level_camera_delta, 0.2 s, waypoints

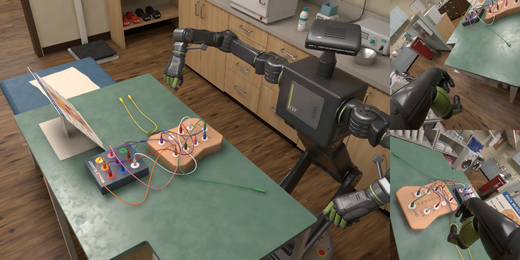R -62 882 1392, 1 100 -1, -34 0 -94, 11, tips 17 28 107, 17 66 108, 6 43 74, -10 40 66, -21 39 60. L 427 879 686, 0 100 0, 100 0 -1, 12, tips 18 -28 106, 17 -66 108, 6 -44 74, -10 -41 66, -21 -39 60. Base. Camera 1989, 1 62 78, 100 -1 0

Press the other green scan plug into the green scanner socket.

R502498497500500500500t500500500i500500500m500500500l500500500 L502502497500500500501t500500501i501500500m500500500r500500500l500500500 B500500500
